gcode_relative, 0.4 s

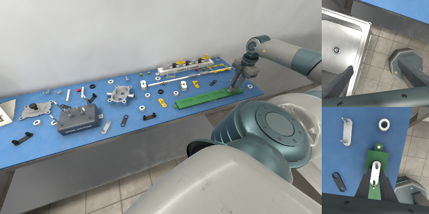R 227 -785 34, 0 0 -100, -90 44 0, 22. L 451 474 307, 0 0 -100, 0 -100 0, 128. Base. Head -44 49. Camera 107 -55 554, 46 -45 -76, -70 -72 0

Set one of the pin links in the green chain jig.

T1 G91 G1 X-0.1 Y0.2 Z-4.5 A0.0 B0.0 C0.0 S0.0
